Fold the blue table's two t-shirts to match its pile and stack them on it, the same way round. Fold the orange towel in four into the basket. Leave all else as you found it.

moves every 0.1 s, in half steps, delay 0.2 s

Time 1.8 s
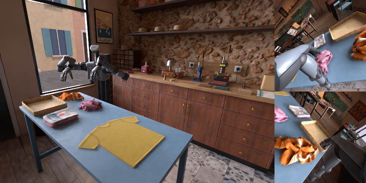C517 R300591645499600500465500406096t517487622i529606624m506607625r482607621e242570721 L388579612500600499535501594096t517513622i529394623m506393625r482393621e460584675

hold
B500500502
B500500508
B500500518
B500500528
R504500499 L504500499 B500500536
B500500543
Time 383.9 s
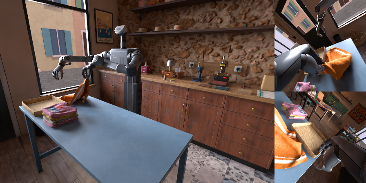C517 R283585634500600499469499405035t517521623i526572625m506573624r485573621e355537717 L377566585479598503595522479002t517464623i524448625m506444625r487452621e489542535

L556446445502492509500
L557450443500490507500
L559452442500492507500
L560454444500492507500
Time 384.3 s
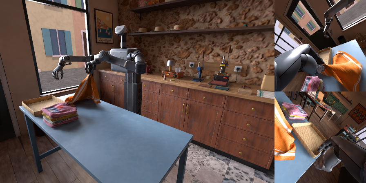C517 R283585634500600499469499405035t517521623i526572625m506573624r485573621e355537717 L390554573472596503595528485002t516464623i524448625m506444625r487452621e508535534

L551462451500494507500e567506522
L541470461502496506500e524600532
L537474459501494504500e487658545
L547470446499492506500e464668565
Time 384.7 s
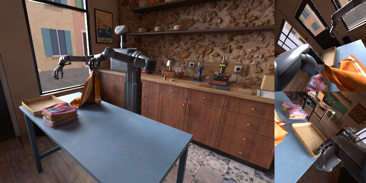C517 R283585634500600499469499405035t517521623i526572625m506573624r485573621e355538717 L402544562465594502593535490002t516464623i524448625m506444625r487452621e522540538

L559468435500490507500e470630566
L565472433502490506500m500512494e500568546
L566474432500490507500
L565476430500490507500
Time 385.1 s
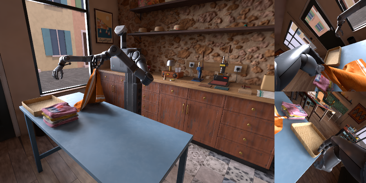C517 R283585634500600499469499405035t517521623i526572625m506573624r485573621e355538717 L415538548460592500592540496002t516464623i524448625m506444625r487452621e519566551

L564480429502488506500
L561484428501486504500
L559484429500484503500
L559484429498482501500
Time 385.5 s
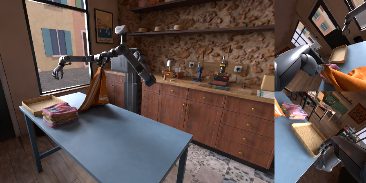C517 R283585634500600499469499405035t517521623i526572625m506573624r485573621e355538717 L429534532456590497589545505001t516464623i524448625m506443625r487452622e526568555

L560486427498482501500
L559488425498482501500
L559488425500484500500e506498501
L556488425501484502500e503496498
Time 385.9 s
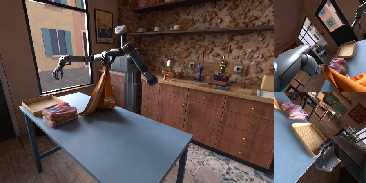C517 R283585634500600499469499405035t517521623i526572625m506573624r485573621e355537717 L442530516455589490587546517001t515464623i524448625m506443625r487452622e531567557

L554490423500482503500
L554492423498482501500
L554492423498484501500
L554494423498484501500
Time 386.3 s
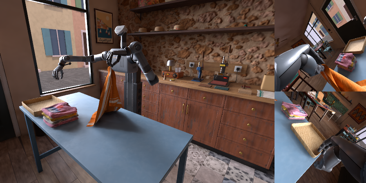C517 R283585634500600499469499405035t517521623i526572625m506573624r485573621e355538717 L452529501455588486584547527001t515464623i524448625m506443625r487452622e532566557

L553496424498484501500
L544496436498486501500
L530498454498490501500
L516500475500494500500
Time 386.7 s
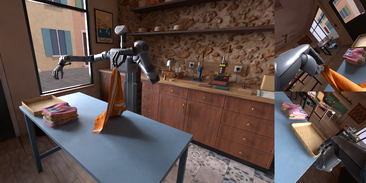C517 R283585634500600499469499405035t517521623i526572625m506573624r485573621e355538717 L464528484456588481580548535001t515464623i524448625m506443625r487452622e533562554

hold
hold
hold
hold
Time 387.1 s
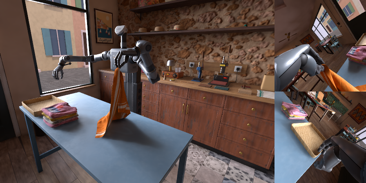C517 R283585634500600499469499405035t517521623i526572625m506573624r485573621e355538717 L466528481456588480579548537001t515464623i524448625m506443625r487452622e533562554

hold
hold
hold
hold
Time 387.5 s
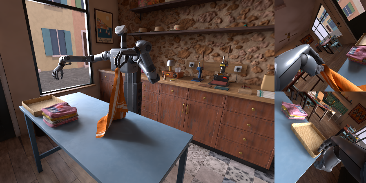C517 R283585634500600499469499405035t517521623i526572625m506573624r485573621e355538717 L466528481457588479579548538001t515464623i524448625m506443625r487452622e533562554

hold
hold
hold
hold
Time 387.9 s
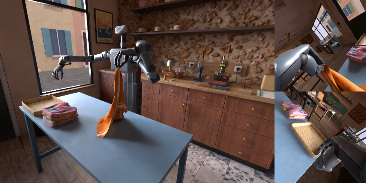C517 R283585634500600499469499405035t517521623i526572625m506573624r485573621e355537717 L466528481457588479579548537001t515464623i524448625m506443625r487452622e533562554

hold
hold
hold
hold
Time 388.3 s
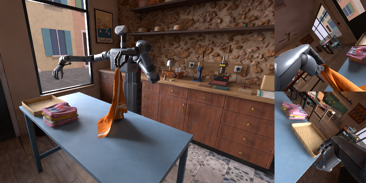C517 R283585634500600499469499405035t517521623i526572625m506573624r485573621e355537717 L466528481457588479579548537001t515464623i524448625m506443625r487452622e533562554

hold
hold
hold
hold
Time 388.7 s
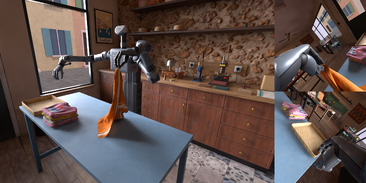C517 R283585634500600499469499405035t517521623i526572625m506573624r485573621e355537717 L466528481457588479579548537001t515464623i524448625m506443625r487452622e533562554

hold
hold
hold
hold
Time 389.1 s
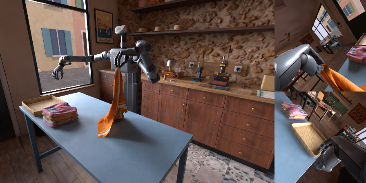C517 R283585634500600499469499405035t517521623i526572625m506573624r485573621e355538717 L466528481457588479579548537001t515464623i524448625m506443625r487452622e533562554

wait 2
L512512493500496500500
L527528482502490499500
L543546470503486498500
L552558463502484496500
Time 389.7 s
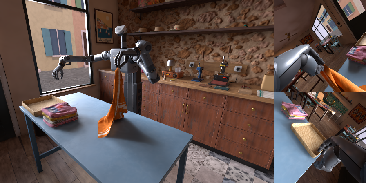C517 R283585634500600499469499405035t517521623i526572625m506573624r485573621e355538717 L468531479458588478578548540001t515464623i524448625m506443625r487452622e534563555

L552564460502482496500
L552566460504480495500
L552568463504480495500
L550570464504482495500
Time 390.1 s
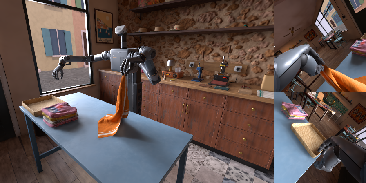C517 R283585634500600499469499405035t517521623i526572625m506573624r485573621e355538717 L480544471463590475573544552001t514464623i524448625m506443626r487451622e536567561

L549570465504482495500
L547572466504480495500
L544576469502480496500
L541576468502480496500
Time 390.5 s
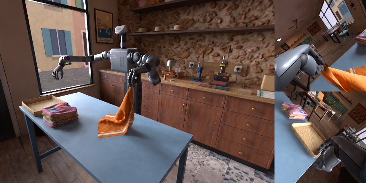C517 R283585634500600499469499405035t517521623i526572625m506573624r485573621e355538717 L490558464469591474568540562001t514464623i524448625m506443626r487451622e537570565

L540578470502480496500
L541578471503480498500
L539580472503482498500
L539580472502482499500
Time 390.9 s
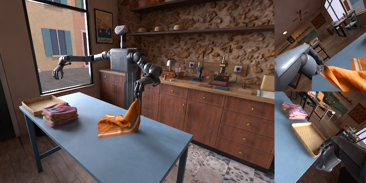C517 R283585634500600499469499405035t517521623i526572625m506573624r485573621e355538717 L499575457475593472559538572001t514464623i524448625m506443626r487451622e536574569

L537580472502480499500
L535582473502480499500
L533584474502482496500
L533586477502482496500
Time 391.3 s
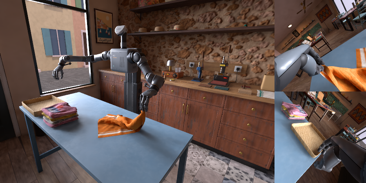C517 R283585634500600499469499405035t517521623i526572625m506573624r485573621e355538717 L509596450481594470547535581001t514463623i524448625m506443626r487451622e533576570

L530584477502480499500
L527582479502482499500
L521568484502486499500
L514546489502488499500t508466484
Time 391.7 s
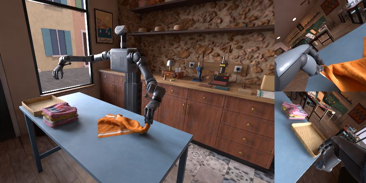C517 R283585634500600499469499405035t517521623i526572625m506573624r485573621e355538717 L515613445485594470537533587001t513463623i524448625m506443626r487451622e529578568

L506524495
L502508499499498498500
hold
hold
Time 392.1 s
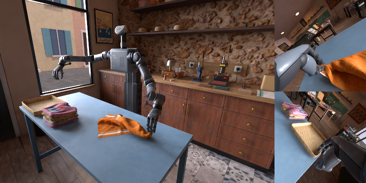C517 R283585634500600499469499405035t517521623i526572625m506573624r485573621e355538717 L517622443488595470531532589001t513463623i524448625m506443626r487451622e526578567

L503498498r500501499
L506496495t506477491i499513495m500506496r500495500
L508496494t504499498i501494499m500494498r499488500
L506496495t503515501i502481500m500488499r498479500
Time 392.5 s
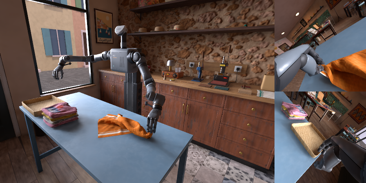C517 R283585634500600499469499405035t517521623i526572625m506573624r485573621e355538717 L518621443488595470531532589001t513463623i524448625m506442626r487450622e527578567

L506496495t503518501i502479499m500486499r499484500
L506496495t502517501i502483499r499492499
L506496495t501506500i501493499m500496500r499494499
L506496495t500501500i500499500
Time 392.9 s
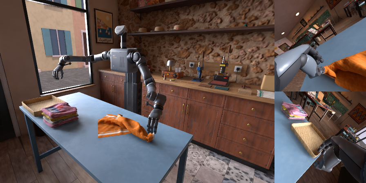C517 R283585634500600499469499405035t517521623i526572625m506573624r485573621e355538717 L519621442488595470531532589034t517478623i526428625m506428624r485431621e527577565

L505498496
Lr500499500
hold
hold
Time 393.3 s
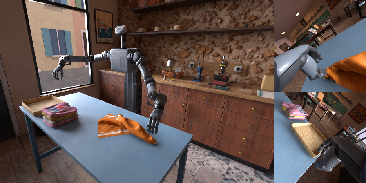C517 R283585634500600499469499405035t517521623i526572625m506573624r485573621e355538717 L520620441488595470531532589035t517479623i526427625m506427624r485427621e527576564

hold
R514500492500504500500r500499500 L499482506503502500500r500501500
R527502482500508500500t500504500i500498500m500499500 L497460510506504498500t500496500i500502500m500501500e508498504
R541504474500510500500t500501500i500499500 L497436515508508497500t500499500i500501500e514494502
R553506467500514500500t500503500i500498500 L493424523509510496500t500496500i500502500
R558506463500516500500t500499500i500501500 L477430533512514493500t500501500i500500501
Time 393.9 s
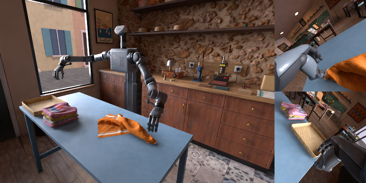C517 R287586631500600499465499406033t517523623i526571625m506572624r485572621e356537719 L520614442489596473534529590033t517478623i526428625m506428624r485428621e529576565

R556506462500516500500 L458448540514518495500i500500501
R556506462500516500500i500501500 L442464547511520494500i500499500
R556508462500516497500 L433478551508518494500i500500499
R556506462499516498500 L429484555508516497500
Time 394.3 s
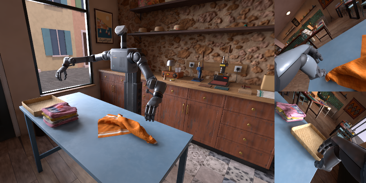C517 R301587622499600499453499412033t517523623i526572625m506572624r485572621e358536721 L512600452491598483547520586033t517478623i526428625m506428624r485428621e533575567

R556506462500516500500 L429488555506516498500
R558506463500514500500 L427490553505516496500
R558506461499514498500 L427494553505514496500
R558508461499516498500 L428494550506512498500
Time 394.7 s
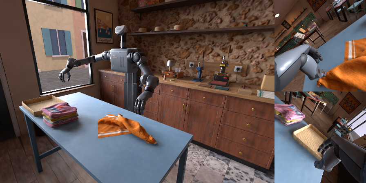C517 R313588614499600499443499418033t517522623i526572625m506572624r485572621e357539720 L496597464493599488557514581033t517478623i526429624m506428624r485428621e533578572

R556506462500516500500 L428494550506512498500
R558506463500516500500 L425494550505512496500
R558506463499516498500 L425496550503510498500
R556506462499514498500 L426496549504510499500
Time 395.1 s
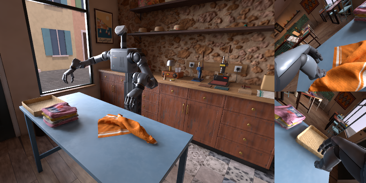C517 R325590606499600499435499424033t517522623i526572625m506572624r485572621e355545714 L482596474494599491564511576033t517478623i526429624m506428624r485428621e532580574

R556508462502514499500 L426498549504510499500
R558508461502516499500 L425496547503508498500e476512501
R556506462500516500500 L425498547503508498500e472512499
R558506463500514500500 L424498546504510499500
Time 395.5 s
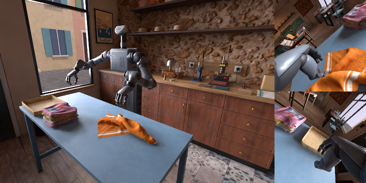C517 R337591598500600499426499433033t517522623i526572625m506572624r485572621e353554704 L466595485495600494569508572033t517478623i526429624m506428624r485428621e528583575

R558506463499514498500 L424498546504508499500
R556506462499516498500 L425498547503508498500
R558506461502516499500 L424498546503508498500
R558506461502514499500 L423500544503508498500
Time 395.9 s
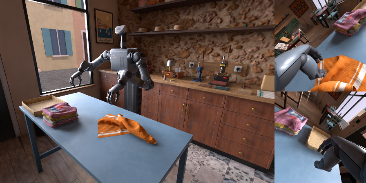C517 R350592590500600499418499442033t517522623i526572625m506572624r485572621e353563691 L449594495497600497573505568033t517478623i526429624m506428624r485428621e522584574

R555506463500514500500 L424498543502508499500
R544506472500512500500 L440498536502506499500
R533504480500508500500 L457500526503504500500
R518502491500504500500 L478500514
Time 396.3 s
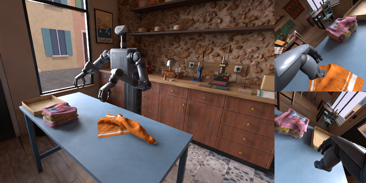C517 R363594581500600499412499453033t517522623i526572625m506572624r485572621e356570676 L432594505499600498578502563033t517478623i526429624m506428624r485428621e514585571

hold
R500498500
hold
hold
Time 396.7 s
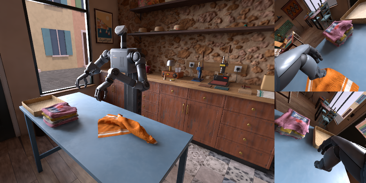C517 R365594580499600499411499454033t517522623i526572625m506572624r485572621e357571674 L429594507498600499578502562033t517478623i526428624m506428624r485428621e513585571

B500500504
B500500510
B500500519
B500500527
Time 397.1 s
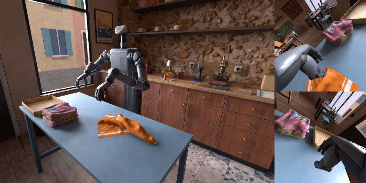C517 R366594579500600499412499453033t517522623i526572625m506572624r485572621e357571672 L430594507498600499577502563033t517478623i526428624m506428624r485428621e514585572

R502500499 L503500498 B500500534
B500500541
R502500499 B500500547
R502500499 B500500552
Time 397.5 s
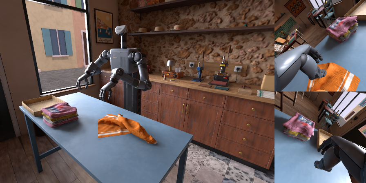C517 R372594571500600499416499446033t517522623i526572625m506572624r485572621e356571661 L443594504498600499572502569033t517478623i526428624m506428624r485428621e522585577

B500500557
L503500501 B500500563
R502498499 B500500568
B500500572
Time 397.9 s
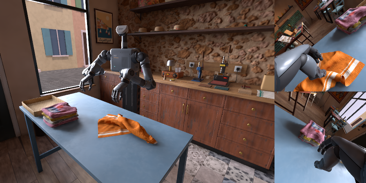C517 R388594556500600499426499433033t517522623i526572625m506572624r485572621e356571642 L468594502499600499560502580033t517478623i526428624m506428624r485428621e535585587

B500500576
B500500579
B500500581
B500500583
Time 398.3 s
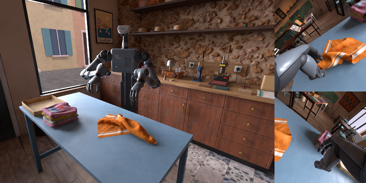C517 R415594539500600499445499417033t517522623i526572625m506572624r485572621e362571617 L506594507499600499538502593033t517478623i526428624m506428624r485428621e548585605

B500500584
R502500500 B500500584
B500500583
B500500582
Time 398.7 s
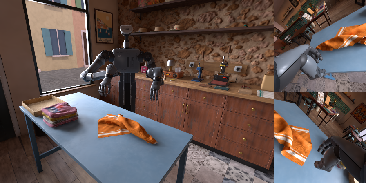C517 R442594530500600499465499407033t517522623i526572625m506572624r485572621e375572592 L538594520499600498516502599033t517478623i526428624m506428624r485428621e558585626

B500500580
B500500578
R498500501 B500500575
B500500571
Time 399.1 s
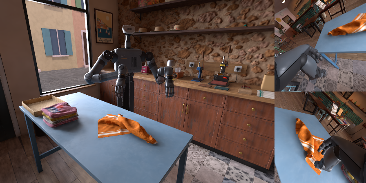C517 R477594528501600499491499400033t517522623i526572625m506572624r485572621e393572571 L572594544499600498489502599033t517478623i526428624m506428624r485428621e562585649

B500500566
B500500560
B500500555
B500500549
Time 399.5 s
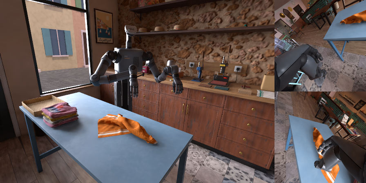C517 R502594533501600499512499401033t517522623i526572625m506572624r485572621e412572558 L592594568500600498469502595033t517478623i526428624m506428624r485428621e561585669

L498498499 B500500543
B500500536
R498500499 B500500529
L498500499 B500500522
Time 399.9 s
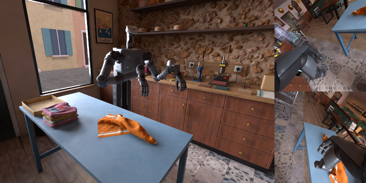C517 R517594538501600499524499403033t517522623i526572625m506572624r485572621e425572552 L602594584500600498457502590033t517478623i526428624m506428624r485428621e559585681

B500500515
R496500499 L500500497 B500500508
B502500502
B508500499
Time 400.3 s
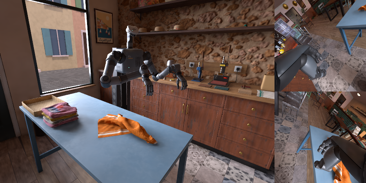C517 R524594542501600499530499405033t517522623i526572625m506572624r485572621e430571550 L606594592500600498452502588033t517478623i526428624m506428624r485428621e557585686

R501500499 B517500499
B525500499
B533500500
B540500500
